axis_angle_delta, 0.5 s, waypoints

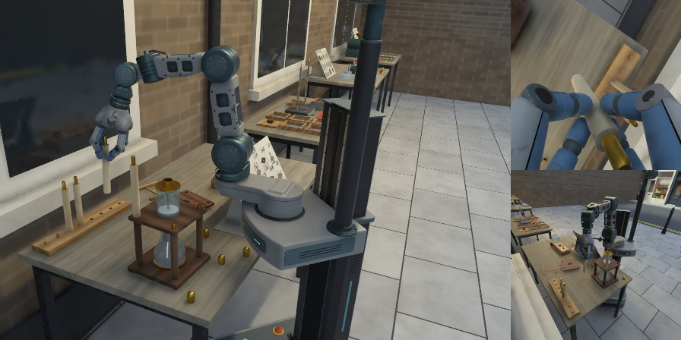R 538 -291 345, 30 -3 -95, 46 -87 17, 17, tips 0 -18 156, 19 0 157, 0 18 157, -18 0 157. Base. Camera 622 1020 835, -39 -84 -39, -92 40 6

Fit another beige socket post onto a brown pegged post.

position: -16.8 7.3 5.4; rotation: 0.05 0.04 1.00 14.4; gripper: 0.2; thumb: 0.0 0.8 -0.4; index: -1.4 0.0 -0.7; middle: 0.0 -1.4 -0.7; ring: 1.5 0.0 -0.7
base: 0.0 0.0 0.0
